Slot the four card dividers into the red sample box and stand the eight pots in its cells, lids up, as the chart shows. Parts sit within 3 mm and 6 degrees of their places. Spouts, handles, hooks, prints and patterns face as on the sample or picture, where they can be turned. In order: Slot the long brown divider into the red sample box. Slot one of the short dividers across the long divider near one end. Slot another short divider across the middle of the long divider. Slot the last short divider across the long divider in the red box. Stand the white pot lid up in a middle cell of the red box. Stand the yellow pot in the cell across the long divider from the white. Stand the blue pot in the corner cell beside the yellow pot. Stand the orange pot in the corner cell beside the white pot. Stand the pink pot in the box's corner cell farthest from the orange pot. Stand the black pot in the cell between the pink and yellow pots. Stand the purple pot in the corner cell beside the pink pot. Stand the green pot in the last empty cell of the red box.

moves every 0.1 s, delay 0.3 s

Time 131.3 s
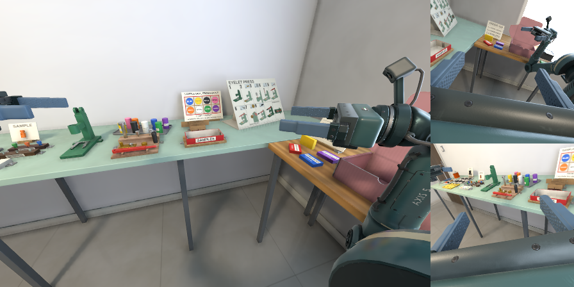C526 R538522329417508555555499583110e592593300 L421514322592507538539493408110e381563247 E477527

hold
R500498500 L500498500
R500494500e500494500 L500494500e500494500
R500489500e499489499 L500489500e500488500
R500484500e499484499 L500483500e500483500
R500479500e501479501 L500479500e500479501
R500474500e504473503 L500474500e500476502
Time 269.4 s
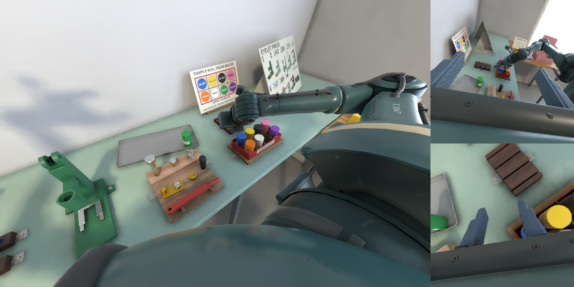C544 R509593370487577562598499522047e587538333 L402508305581507558558493419110e380557223 E464545

R451501496496497499500
R454500496496497499500
R461501496496498500500
R474504498
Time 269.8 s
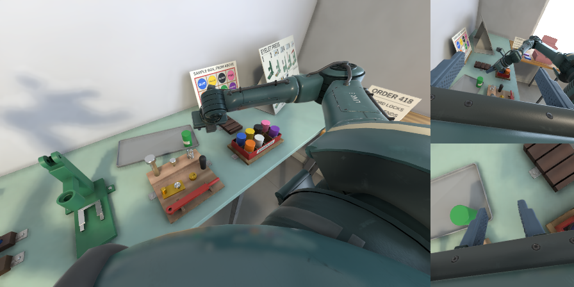C544 R486593368485581556597500526047e565537343 L402508305581507558558493419110e380557223 E464545

R487507499499499500500
R495505500
R499501500
hold
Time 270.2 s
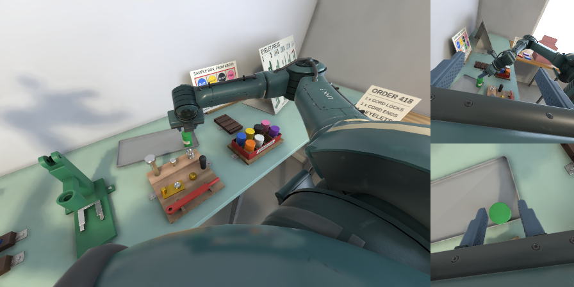C544 R472594367485584552596500528047e553538346 L402508305581507558558493419110e380557223 E464545

hold
R500503499
R500508499
R500512499501500500500
R500514500
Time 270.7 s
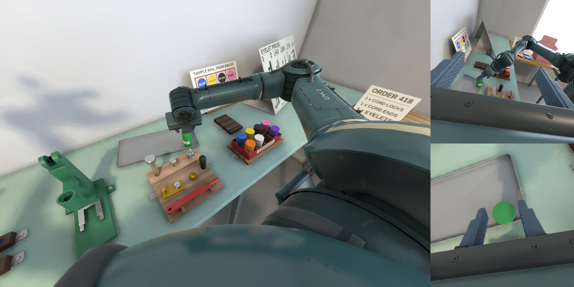C544 R471595367484584552596500529047e553538346 L402508305581507558558493419110e380557223 E464545

R500512500
R500509500
hold
R500501500
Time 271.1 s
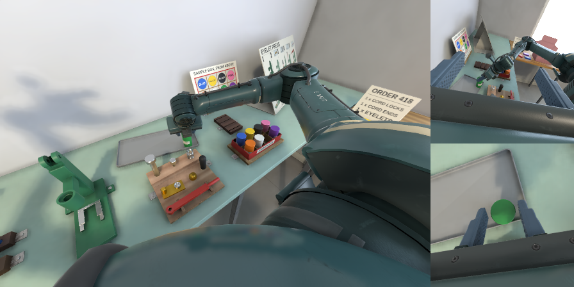C544 R471600366484584553596500529047e553540346 L402508305581507558558493419110e380557223 E464545

R500500500
R500500500500500500497
R500500500500500500497
R500500500500500500497
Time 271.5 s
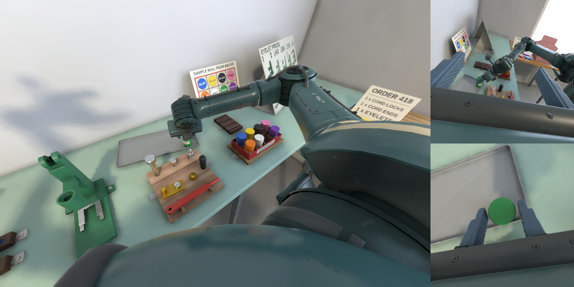C544 R471602366484584553596500529047e552541346 L402508305581507558558493419110e380557223 E464545

hold
R500500500500500500497
hold
R500500500500500500497
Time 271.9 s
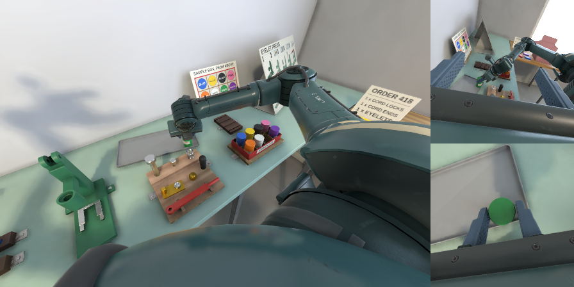C544 R471602366484584553596500529042e552541346 L402508305581507558558493419110e380557223 E464545

hold
R500500500500500500497
hold
R500496500500500500497
R500490500500501500497
R501478500500502500497
R502465500500504500497
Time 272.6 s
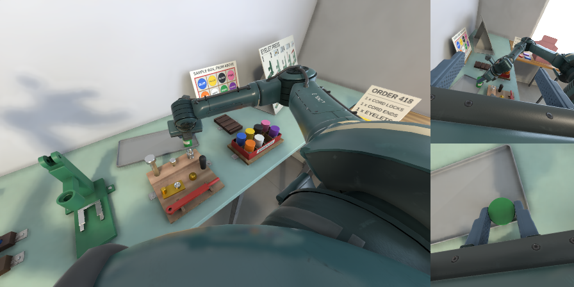C544 R471602366485584553596500529037e552541346 L402508305581507558558493419110e380557223 E464545

R510457500500507500497e506480499
R523457500500510500497e515478497
R536467501500511500497
R547483501500510500497
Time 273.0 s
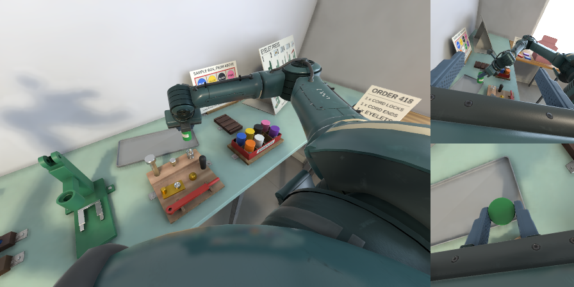C544 R472590366487584553597500524037e553537346 L402508305581507558558493419110e380557223 E464545

R554494501500509500497
R556498501500508500497
R556500501500508500497
R556501501499508500497
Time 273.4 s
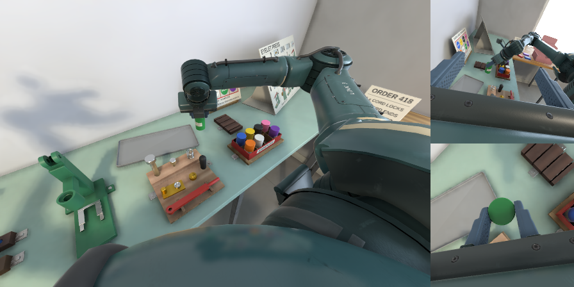C544 R489578367495583555600500509037e564531344 L402508305581507558558493419110e380557223 E464545

R556501500499508499497
R556500500500508499497
R555500501500509500497
R555500501500509500497
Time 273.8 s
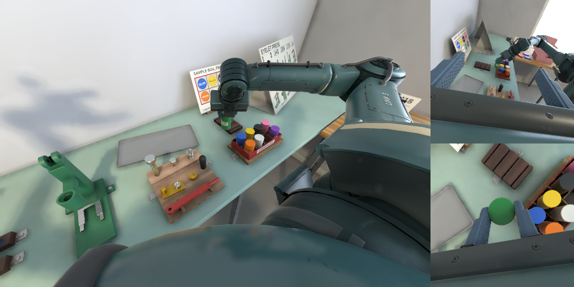C544 R517578367502584554600500495037e591535331 L402508305581507558558493419110e380556223 E464545

R554501500500508499497
R552502500500507499497
R540509500500506500497e518508467
R522519500500504500497e509506482
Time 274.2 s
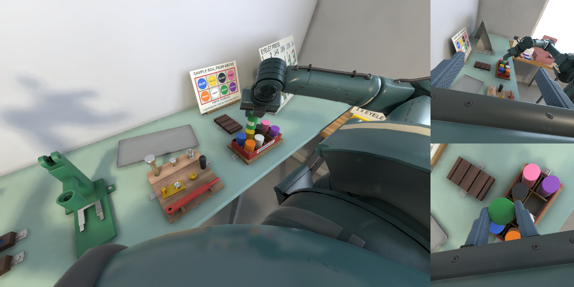C544 R539578367508584554599501484037e604537318 L402508305581507558558493419110e380556223 E464545

R509523501
R503521500
R500513499
R499505500
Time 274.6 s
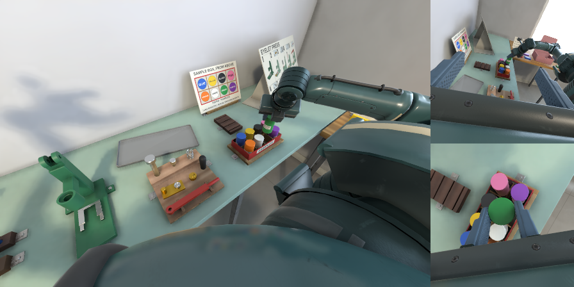C544 R553584367513584553597500477037e613541304 L402508305581507558558493419110e380557223 E464545

hold
R500500500
hold
R500502499
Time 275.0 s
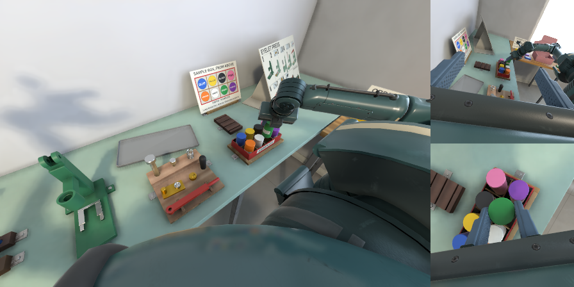C544 R554588367513584553597500477037e613540303 L402508305581507558558493419110e380557223 E464545

R501506499
R501511499
R501518499
R500522500
R500521500
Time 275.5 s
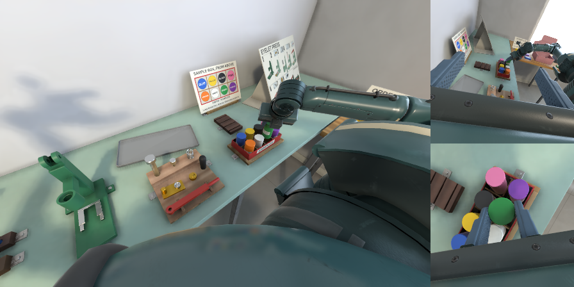C544 R554590367513584553597500477037e613540303 L402508305581507558558493419110e380557223 E464545

R500517499
R500512500
R500506500
R500502500
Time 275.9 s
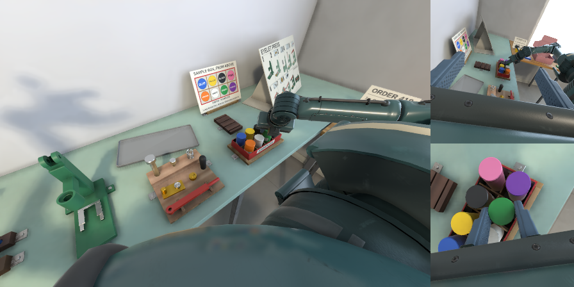C544 R554598367513584553597500477037e613539304 L402508305581507558558493419110e380557223 E464545

hold
hold
R500500500500500500510
R500500500500500500507
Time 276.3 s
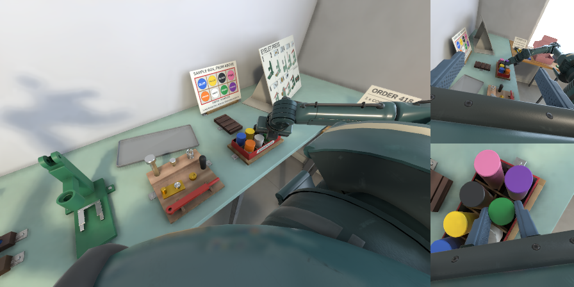C544 R554602367513584553597500476037e613539305 L402508305581507558558493419110e380557223 E464545

hold
hold
R500496500
R500490500
R500483500502497500500e504503491
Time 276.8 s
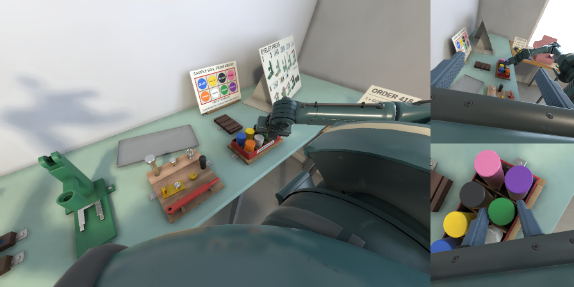C544 R554602367513584553597500476044e613539305 L402508305581507558558493419110e380557223 E464545

R499478501505491500500e508504483
R499476501507487500500e510503477
R500475501508484500500e511503471
R502476500508483500540e510505467
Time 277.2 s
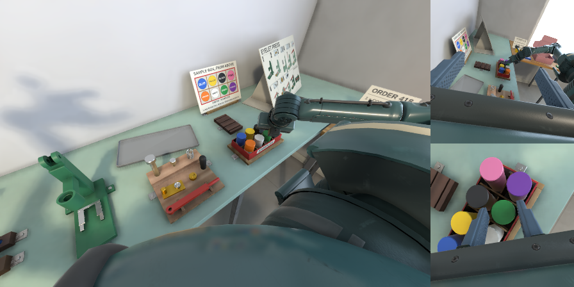C544 R554595367509582557599501483044e615540301 L402508305581507558558493419110e380557223 E464545

R505476499508484500540
R507478498508484500538
R508479498508484500500
R507482498507487500500
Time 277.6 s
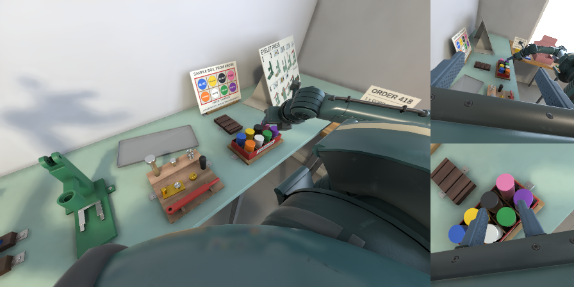C544 R555585367493574567600502508056e619542287 L402509305581507558558493419110e380557223 E464545

R505488499505491500500
R503494500503495500500
hold
hold
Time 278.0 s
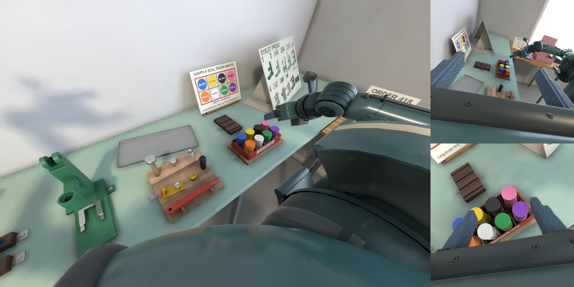C544 R558577366480567571596500527085e621542274 L402509305581507558558493419110e380557223 E464545

R500500500
hold
hold
hold
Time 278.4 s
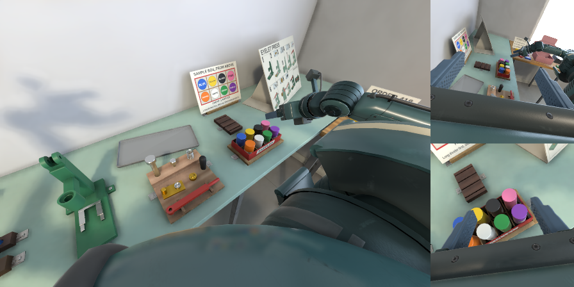C544 R558576366479566572596500529085e621542272 L402509305581507558558493419110e380557223 E464545

hold
hold
hold
hold
